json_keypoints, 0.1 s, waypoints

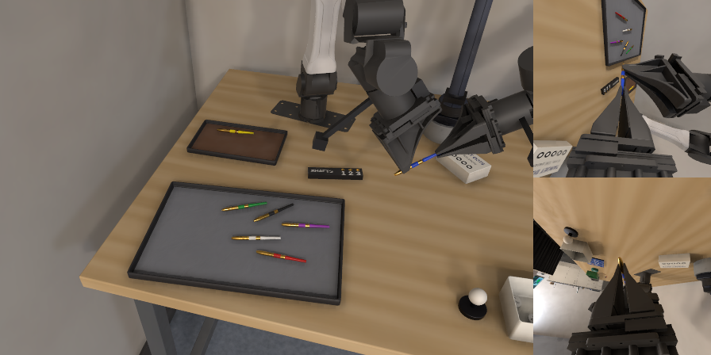R 330 -44 926, -9 61 -79, -82 -49 -29, 5. L 295 10 949, 34 -80 -49, -3 -53 85, 3. Camera 958 11 1398, -69 -33 -64, -43 90 0
{"right": {"points": [340.7, -117.6, 1020.5, 340.6, -37.8, 930.0, 319.6, -50.3, 922.6]}, "left": {"points": [254.0, 106.7, 1007.8, 294.8, 4.3, 959.0, 295.4, 16.6, 939.2]}}

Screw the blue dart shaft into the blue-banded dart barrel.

{"right": {"points": [339.9, -117.5, 1020.7, 339.1, -39.1, 929.3, 322.2, -49.1, 923.1]}, "left": {"points": [254.3, 106.8, 1008.0, 294.8, 5.4, 957.2, 296.0, 16.5, 940.0]}}
